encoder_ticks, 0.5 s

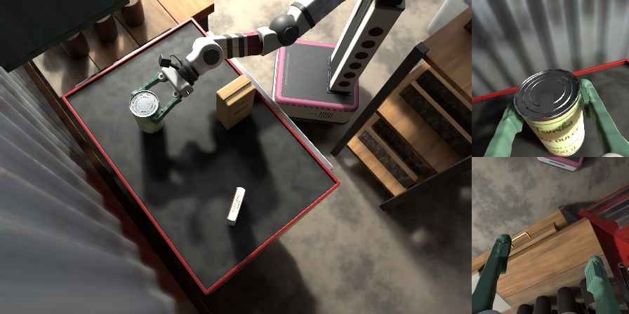R joints 96 1 26 -160 115 -154, 543 31 119, 0 0 -100, 0 100 0, 100. L joints 45 49 42 -5 -34 -136, 616 680 96, 69 67 -29, 70 -72 0, 73. Torso joints 726. Camera 373 1112 1030, 0 -33 -95, -99 -11 4
3140,2058,2339,229,3357,295,100,2564,2602,2530,1993,1663,500,73,726

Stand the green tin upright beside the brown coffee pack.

3132,2058,2359,228,3367,299,100,2458,2540,2880,1785,1229,680,63,726
